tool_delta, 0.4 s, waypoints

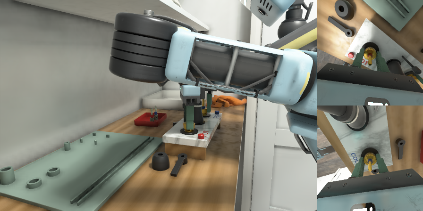R 167 197 829, 1 100 0, -89 0 46, 34. L 86 197 642, -1 100 0, 2 0 100, 34. Base. Camera 287, -1 21 98, 100 3 0

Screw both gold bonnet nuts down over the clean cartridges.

R500501500499500584488 L500500500500500583488 B500500500
